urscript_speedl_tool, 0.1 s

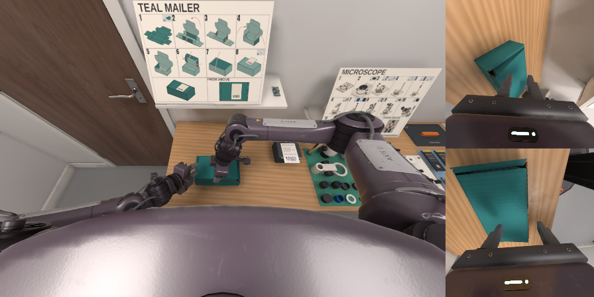R -26 624 241, -24 97 -4, -2 -4 -100, 74. L -120 611 246, 39 66 65, 21 -75 63, 32. Base. Head 0 60. Camera 754, 0 87 50, 100 0 0

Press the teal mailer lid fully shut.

speedl(in_tool([0.097, 0.013, -0.052, 0.22, -0.01, -0.05]), a=5) # right
rq_move(101) # right
speedl(in_tool([-0.039, 0.009, 0.011, 0.63, 0.05, -0.38]), a=5) # left
rq_move(203) # left
set_base([0.000, 0.000, 0.00])
set_head([0.00, 0.00])
